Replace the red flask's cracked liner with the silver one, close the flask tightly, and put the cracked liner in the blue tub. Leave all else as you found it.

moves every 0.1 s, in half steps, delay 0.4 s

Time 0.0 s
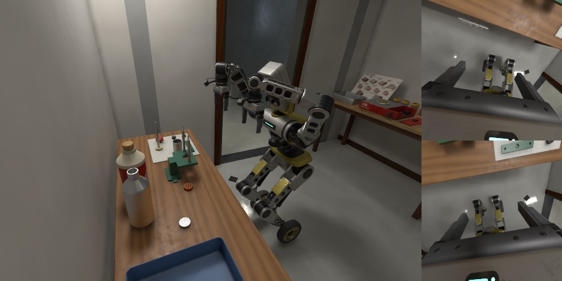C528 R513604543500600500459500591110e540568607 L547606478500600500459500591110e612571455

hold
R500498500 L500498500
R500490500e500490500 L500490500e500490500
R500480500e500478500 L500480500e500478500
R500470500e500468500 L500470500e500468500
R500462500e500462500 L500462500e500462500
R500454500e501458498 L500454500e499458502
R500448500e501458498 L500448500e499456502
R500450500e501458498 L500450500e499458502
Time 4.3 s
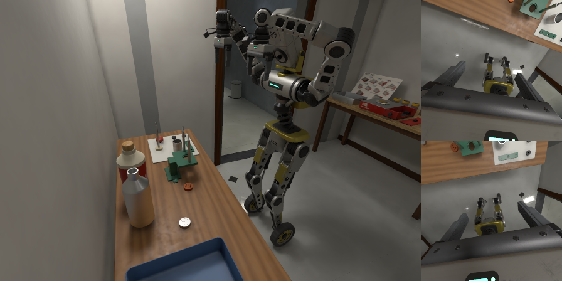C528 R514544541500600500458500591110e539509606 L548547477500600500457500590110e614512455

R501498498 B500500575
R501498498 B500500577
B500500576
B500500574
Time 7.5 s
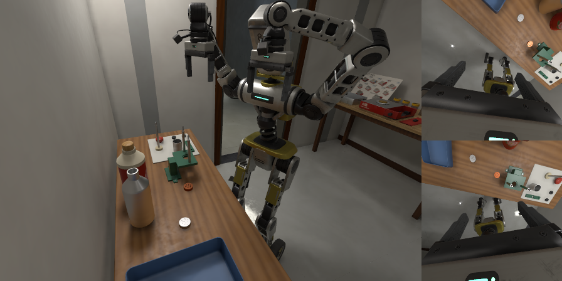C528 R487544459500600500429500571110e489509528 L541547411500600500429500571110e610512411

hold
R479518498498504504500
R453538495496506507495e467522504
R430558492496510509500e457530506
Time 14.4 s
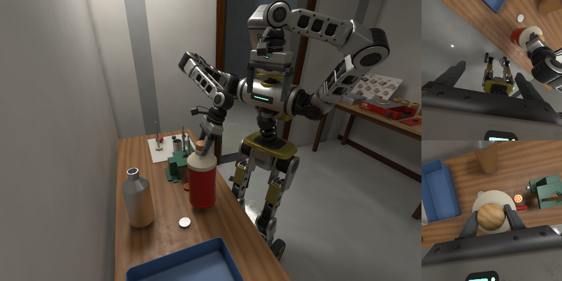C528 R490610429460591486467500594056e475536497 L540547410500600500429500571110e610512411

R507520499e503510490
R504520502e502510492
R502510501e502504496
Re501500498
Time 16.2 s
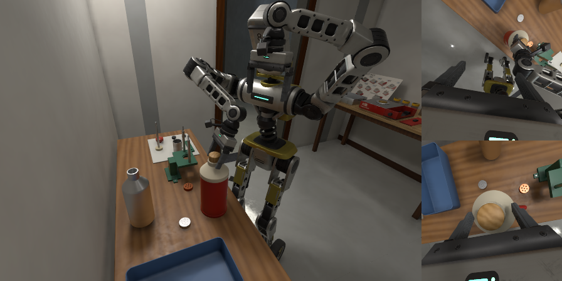C528 R500620427460591486466500594084e481540486 L540547410500600500429500571110e610512411

R497434538503472495500
R482446556504452491483 L497502501
R475472565504436491500e434498608 L486520506500506500500
R475502565504426493500e433520610 L471544513500512500493
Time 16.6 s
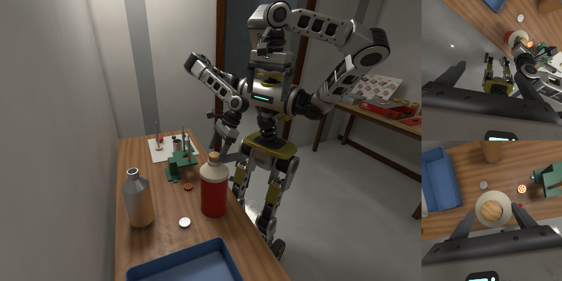C528 R502609428461591485464500593078e482536489 L540547410500600500429500571110e610512411

R480544555501422494500 L457568519500518500500
R486582542497422496500 L444584524500522500496
R490604535494424499500 L438592527500524500500e445516489
R490608533488424501500 L438594527500524500495e441516493
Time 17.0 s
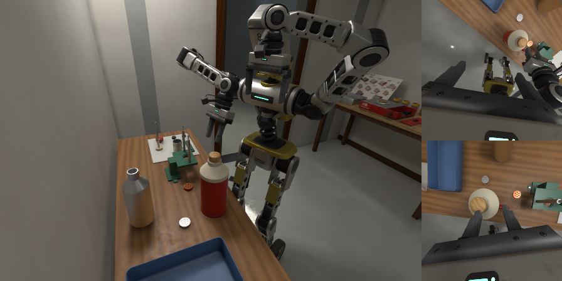C528 R499600440473593475432501574046e472532506 L539550411500600500431500573109e609512411

R492606534486426502500 L439596528500524500500e437520491
R492600534483430503500 L439596528500524500496e433526492
R493580528484444505500 L438596527501524503500e429530494
R495556520487460505500 L438594525501526503496e428534498
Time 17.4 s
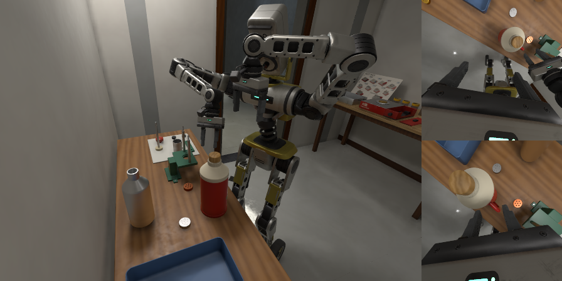C528 R496618449494592462403504525046e459546524 L527568416501600500444501583094e600515408

R497528510494478504500 L441590525499524502500
R498510504 L444586524500522500500
R500502500500500500500 L455570520502518501500
R500500500 L468550515501514503500
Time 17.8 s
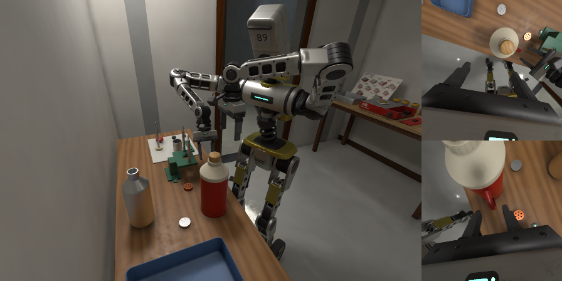C528 R494637455511587453402501479046e454561539 L514588422500600500460500592086e585520407

L483524507
L495508502499502502497
L500500500500500500497
hold
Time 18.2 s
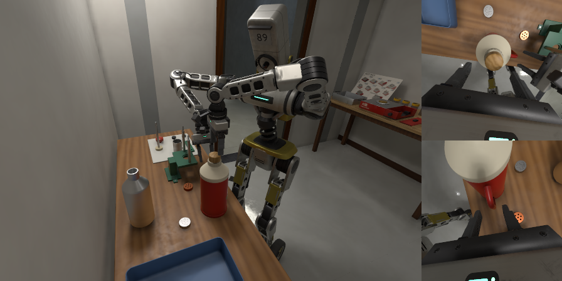C528 R494640456514586452404500473046e454564541 L503605427501600500474500597086e570529407

hold
hold
R503518488 L501518498
R506534478 L502538496e491508500
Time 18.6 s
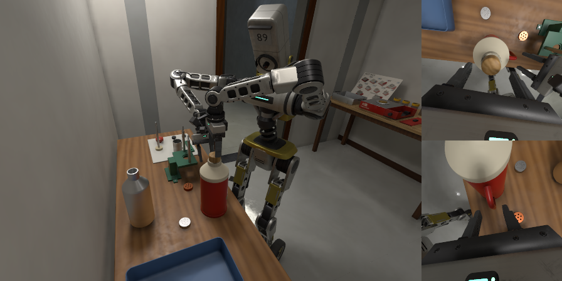C528 R494639456514586452404500473046e454564541 L502607428500600500476500597083e568531407

R509544473 L502552496
R509544473 L501550498
R508540475 L503546499
R505534480 L501538498
R503520488 L500522500
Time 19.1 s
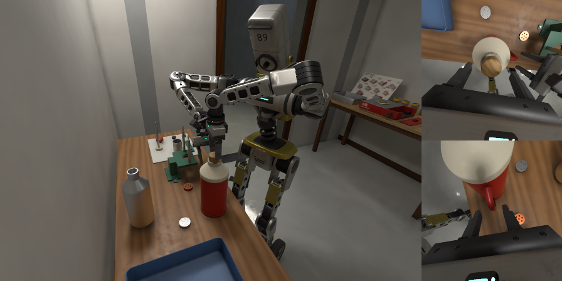C528 R495643454514587452404500473046e454566537 L502611427500600500476500597083e567532407

hold
hold
R500500500500500500460 L500500500500500500460
R500500500500500500460 L500500500500500500460
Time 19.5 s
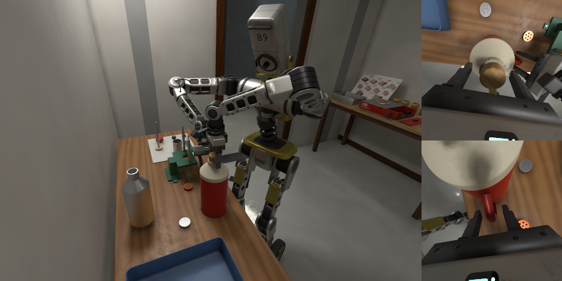C528 R496652449514587452404500473046e454571529 L502621427500600500476500597083e565536406

R500500500500500500460 L500500500500500500460
R502500501500500500485 L501500498500500500490
L501500498500500500490
L501500498500500500490
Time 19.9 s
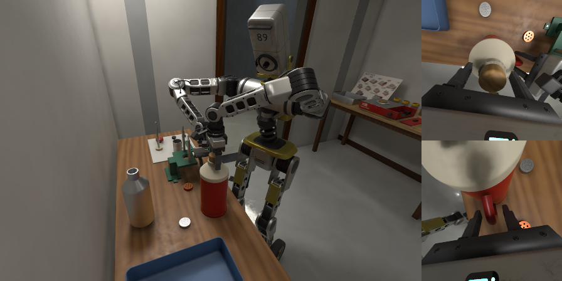C528 R496652448513587452404500473044e454572529 L502622427500600500476500597068e564537406

hold
hold
R499500502
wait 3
L501500498500480500500
L501500498500458500500
L500500500500434500500e496480518
L500500500501416498500
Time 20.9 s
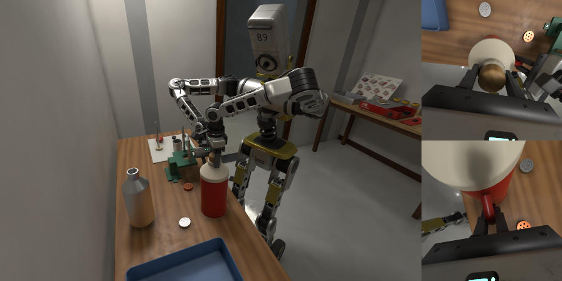C528 R496652448513587452404500473016e454572529 L502622427500600500476500597056e564537406

L500500500501402498500
L501498498501396498500e497490510
L501498498500396500500e500500500
L501498498500396500500e500502500
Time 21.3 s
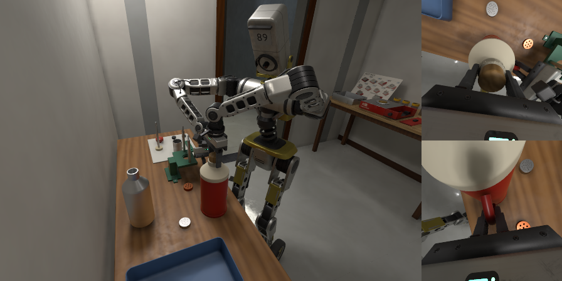C528 R496652448513587452404500473016e454572529 L502622427500600500452500588056e564535407

Re499494497 L501500498501394498500e500500500
L500500500501394498500e500500500
L500500500501396498500e499498502
L500500500501396498500e500502500
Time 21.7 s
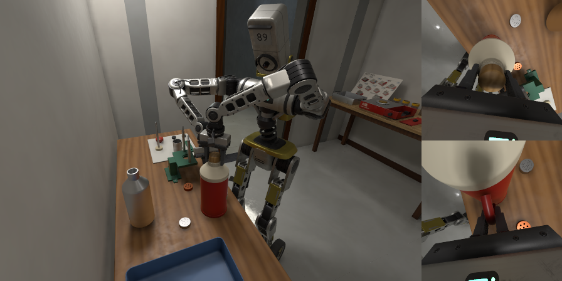C528 R496652448513586452404500473016e454572529 L502621427500600500405500532056e564532410

L501500498501394498500e500500500
L501500498501394498500e500500500
L501500498501396498500e501500498
L500500500501396498500e501502498
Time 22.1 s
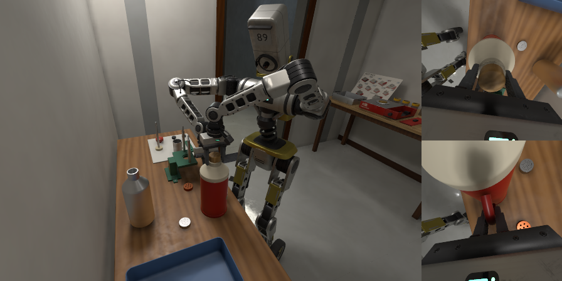C528 R496652448513586452404500473016e454571528 L502621427500600500410500457056e563532411

L500500500501396498500e502504496
L500500500501396498500e502504496
L500500500502396501500e500498500
L501500498502394501500e501500498
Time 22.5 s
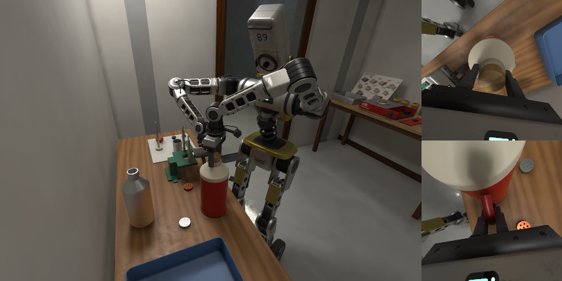C528 R496652448513587452404500473016e454571528 L502621427500600500465500406056e563531411

L500500500502394501500e500500500
L500500500502396501500e501500498
L500500500502396501500e503504495
L500500500502396501500e502502496
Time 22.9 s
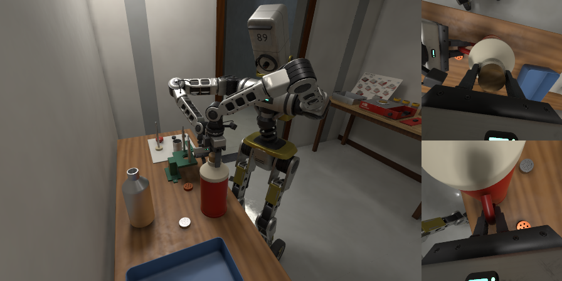C528 R496652448513587452404500473016e454571528 L502621427500600499540499408056e563531411

L498500499502394501500e501500498
L498500499502396501500e501500498
L500500500500406500500e502498501
L500500500500418500500
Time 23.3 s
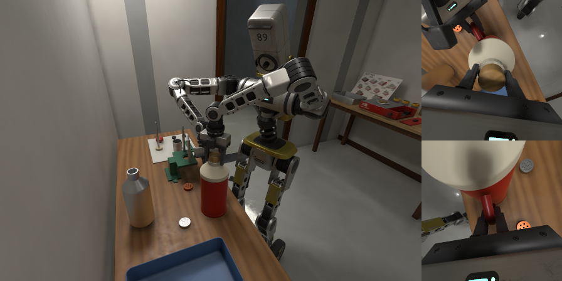C528 R496652448513586452404500473016e454571528 L502621427500600499593500462056e563531411

L501500498500436500500
L501500498500454500513
L501500498500476500500
hold
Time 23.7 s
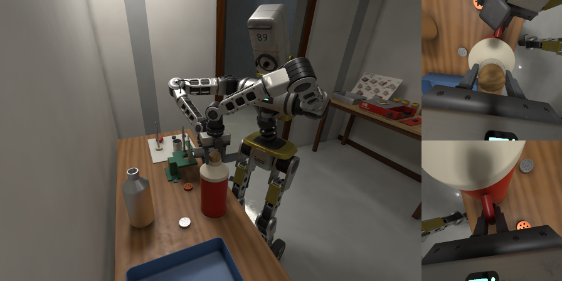C528 R496653448513586452404500473016e454571528 L502621427500600500594500535056e563531411

R500498500
L499500502500504500500
L499500502500520500500
L500500500500540500500
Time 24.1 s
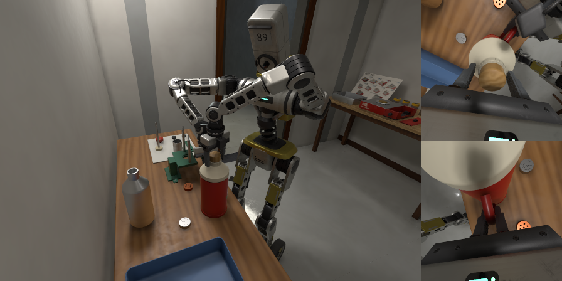C528 R496653448514586451404500473016e454572529 L502621427500600500576500565069e563529413

L500500500499562502500
L500500500500582500500
L500500500500596500500
L500500500500602500500
